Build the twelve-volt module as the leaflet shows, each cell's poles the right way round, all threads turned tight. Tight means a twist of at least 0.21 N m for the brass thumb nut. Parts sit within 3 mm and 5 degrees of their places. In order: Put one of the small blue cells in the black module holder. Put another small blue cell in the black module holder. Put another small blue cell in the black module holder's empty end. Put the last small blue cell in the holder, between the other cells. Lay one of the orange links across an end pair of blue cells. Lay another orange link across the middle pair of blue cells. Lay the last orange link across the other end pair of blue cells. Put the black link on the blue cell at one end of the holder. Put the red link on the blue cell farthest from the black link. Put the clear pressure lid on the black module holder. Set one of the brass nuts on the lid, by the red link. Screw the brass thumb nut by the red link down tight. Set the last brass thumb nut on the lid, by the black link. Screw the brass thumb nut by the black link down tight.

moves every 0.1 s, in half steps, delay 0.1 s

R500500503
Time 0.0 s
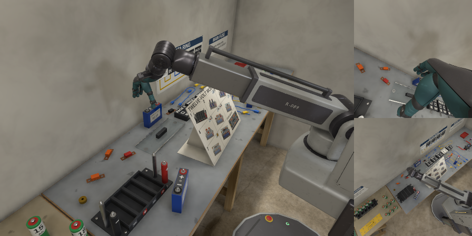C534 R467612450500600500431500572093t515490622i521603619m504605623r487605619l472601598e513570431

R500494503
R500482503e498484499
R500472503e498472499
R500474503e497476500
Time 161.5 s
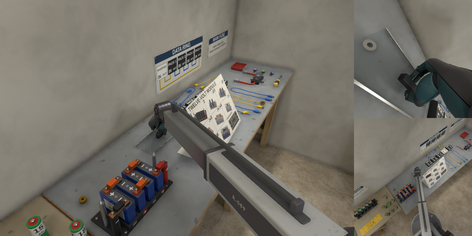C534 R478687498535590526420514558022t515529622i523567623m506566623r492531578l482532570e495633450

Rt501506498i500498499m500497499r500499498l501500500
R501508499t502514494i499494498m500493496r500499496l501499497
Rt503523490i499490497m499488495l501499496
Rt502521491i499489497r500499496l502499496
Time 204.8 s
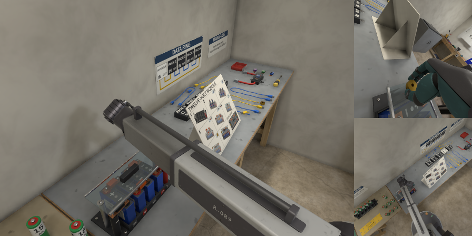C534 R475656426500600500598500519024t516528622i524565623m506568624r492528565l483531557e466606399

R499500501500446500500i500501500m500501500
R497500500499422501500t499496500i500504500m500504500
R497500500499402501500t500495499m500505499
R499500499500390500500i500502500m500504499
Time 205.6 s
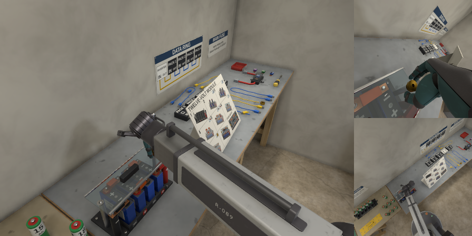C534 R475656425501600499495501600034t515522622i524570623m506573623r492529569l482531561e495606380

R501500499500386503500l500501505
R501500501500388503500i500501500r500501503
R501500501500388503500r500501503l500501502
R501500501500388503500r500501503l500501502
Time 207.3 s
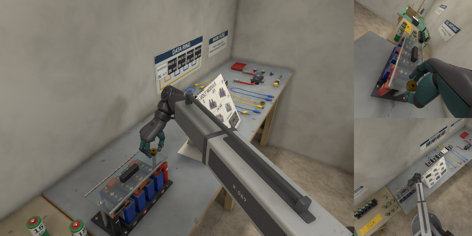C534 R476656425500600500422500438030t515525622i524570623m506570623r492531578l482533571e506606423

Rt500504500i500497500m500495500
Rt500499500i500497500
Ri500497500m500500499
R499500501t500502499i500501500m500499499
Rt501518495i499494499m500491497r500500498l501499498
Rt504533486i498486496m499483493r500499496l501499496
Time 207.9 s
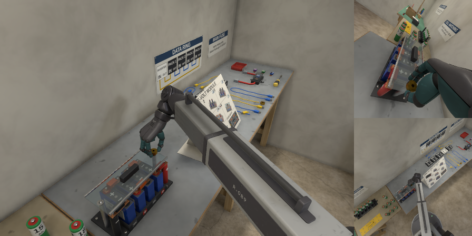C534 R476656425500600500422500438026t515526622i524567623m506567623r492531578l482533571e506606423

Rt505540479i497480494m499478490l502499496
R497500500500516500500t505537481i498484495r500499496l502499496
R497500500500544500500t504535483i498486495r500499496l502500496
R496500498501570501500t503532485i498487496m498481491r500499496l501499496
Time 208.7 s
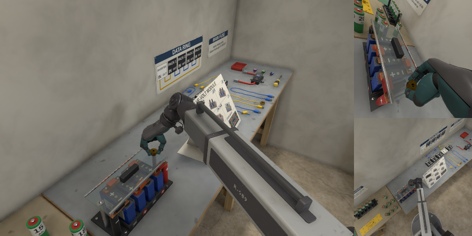C534 R476656425500600499401501511020t517529621i523563622m506566623r492529570l484530560e514606401

R494500503503604500500t499516494i499496499m499489496r500499496l500500498
R496500504501604499500t499515495i499498499m499490496r500500496
R497500503503604500500t500514495l500501499
R496500504503604500500t500516494i499496499m500488495l500501499
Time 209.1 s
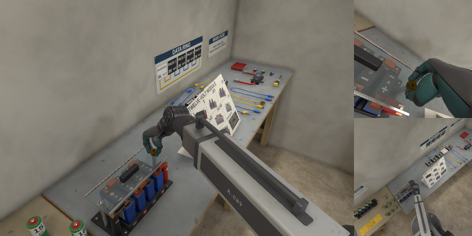C534 R475656425500600498438501579021t516528622i523564622m506566623r492528566l483530558e507606384

R497498506501604499500t501520493i499494499m500486495r499500497
R497498506503606497500t502524491i499491498m500484494
R498498504503606497500t502525490m500484493r500501498
R498498504501604499500
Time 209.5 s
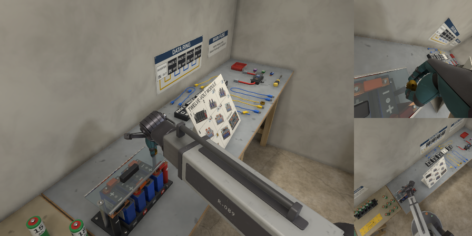C534 R475656426499600499513501599021t515529621i523563622m506566623r492528564l483531556e489606380

R500498506501604499500t501523491i499493498
R501498504500604497500t501522492i499494499m499485494
R500498503500606497500t501521492i499496499m499486494
R500498503500596497500t501520493m499487495
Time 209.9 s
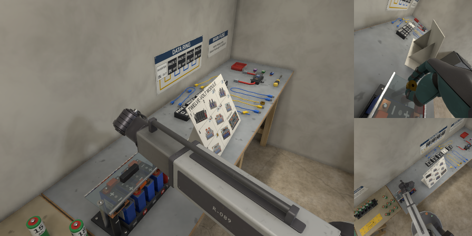C534 R475656426499600500579501561021t515529622i524563622m507566623r492529564l483531556e472606391

R500498503499582499500t501518494i499497499m499488496
R500496503499556499500t501516494
R499496501499526499500t502515495m499487495
R500498500t502514495i500497499
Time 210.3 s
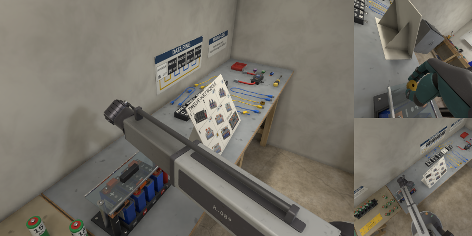C534 R475656426500600501599500514021t514529621i523564622m506567624r492529564l483531556e466606401

hold
Rt501513496i500498499m500488495
Rt500512497i499498500
Rt500509498m500491497
R499498501500498500500t500503499i500499500m500497499
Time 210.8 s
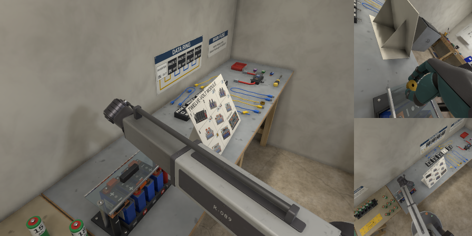C534 R476656426500600500599500512022t515529622i523564622m507567623r492529564l483531556e466606401

R499498501500494500500t500500499i501500500m499500500r500500501
R499498501500488500500i500501500m500501500r500499500
R499498501500478500500t500500499i500501500m500501500r500500499
R499500501500456500500t500499500i500502500m500501500r500500499
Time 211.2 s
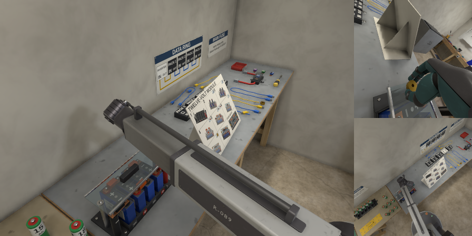C534 R475656426500600500597500522024t515528621i524565622m506569624r493529564l483531557e466606399

R497500500500434500500t500497500i500504500m500503500
R497500500500412500500t500496500i500503500
R499500499500396500500i500503500m500504499r500500503l500500503
R499500499500386500500i500502500m500502499r499499506l500500505
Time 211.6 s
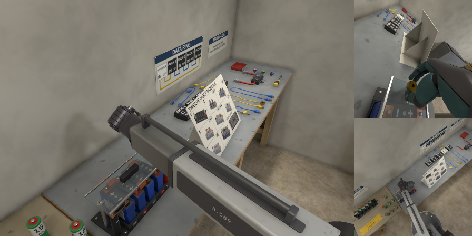C534 R475656426500600499565500576031t515524621i524568622m506572623r493529565l483531557e477606386

R499500499500386500500t500499501i500503501r499501509l500501510
R497502497500386503500l500500506
R500502497500388503500r500501505l500500506
R501500499500388503500i500501500r500501503l500500505
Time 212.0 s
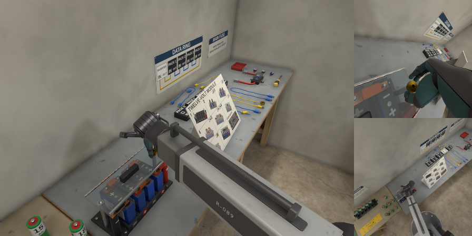C534 R475656425501600499484501599034t515523622i524571623m506573623r492530574l482531565e498606380

R501500499500388503500r500501503
R501500499500386503500
R501500501500386503500r499501502l500501502
R501498501499386501500
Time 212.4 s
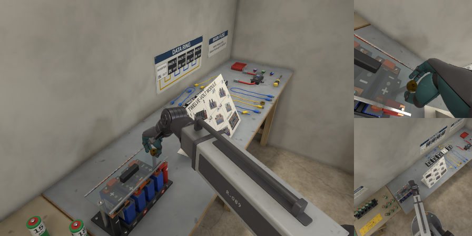C534 R475656425501600500415501552034t515523622i524572623m506573623r492531577l482531569e512606392

R501498501497386503500
R501500501497386503500l500501501
R501500501497388503500
R501500501496402501500
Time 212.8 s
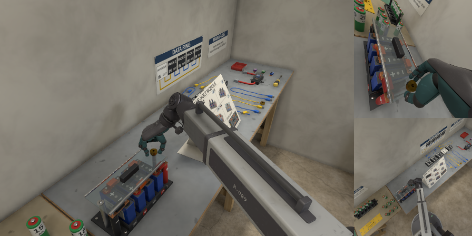C534 R476656425500600501408500461034t515523622i524572623m506573623r491531579l482532570e511606414

R501500501497422500500
R500500503497456500500
hold
hold
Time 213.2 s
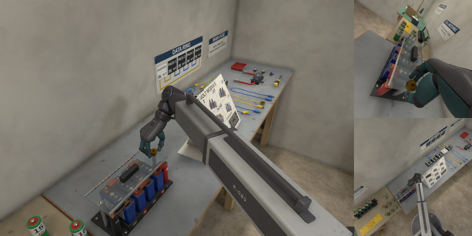C534 R476656425500600500422500437034t515523622i524572623m506573623r491531579l482532570e506606423

hold
Rt500504500i500495500m500497500
Rt500506500i500493500m500496500
Ri500493500m500496500
Rt500502500m500496500
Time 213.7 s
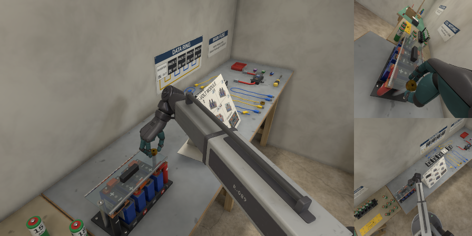C534 R476656425500600500422500438027t515526622i524567623m506570623r491531579l482532570e506606423

Rt500500499m500496500
Rt500508498i499495499m500498499r500500499
Rt502519494i498489498m500494498r500499496l501500497
Rt502524491i498487497m500491496l502499496
R499500499500516500500t502522492m500492497r501499496
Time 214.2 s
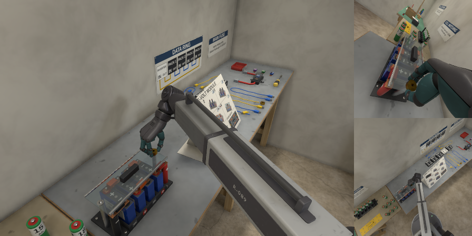C534 R476656425500600500422500438023t515528622i524565623m506566622r491531577l482532568e506606423

R497500500500544500500t502518495i499489498m499494498r501499496l502499496
R496500498501570499500t503517495i499490498r500499496l501499496
R496500498501590499500r500499496
R496500498501600501500t504514496i498493499m500497499r500499496l501499496
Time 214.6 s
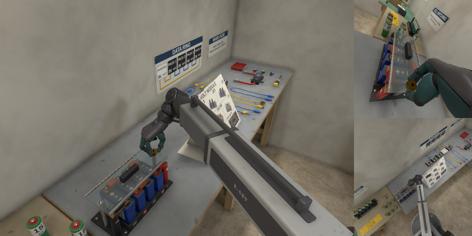C534 R476656425501600500402501482021t513528622i525563623m506566622r492530572l483530563e512606412

R494500500501602501500t504513496i498494499r500499496l501500496
R496500501501604499500r500499496
R496500501501604499500t503511497i499496499r500499496
R497500503503604500500t502510497m500497499r500499496l500500498
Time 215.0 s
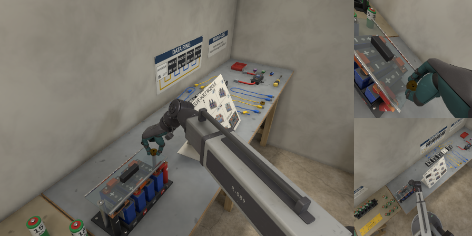C534 R475656425501600499413501549021t515529622i524562623m506566622r492529569l484530559e512606391

R498500504504604499500r500500496l500501499
R498500504503604497500l500501499
R498498504501602499500r500500497
R498498504503604500500
